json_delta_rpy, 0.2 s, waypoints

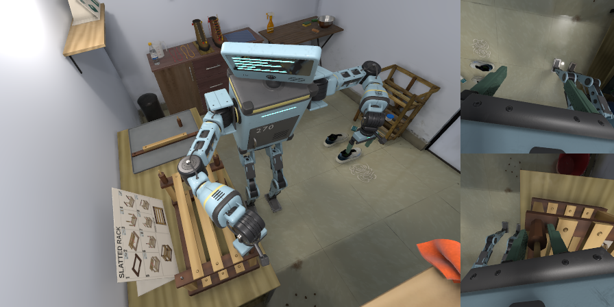R 592 -313 264, 0 0 -100, 39 -92 0, 39. L 261 435 135, 0 0 -100, 0 -100 0, 110. Base. Camera 809 -379 1084, -63 12 -77, 29 95 -9

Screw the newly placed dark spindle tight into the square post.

{"right": {"position": {"x": -0.1, "y": 0.0, "z": 0.0}, "rotation": {"roll": -0.2, "pitch": -0.5, "yaw": 28.5}}, "base": {"forward": -0.1, "left": 0.0, "turn_left": 0.0}}
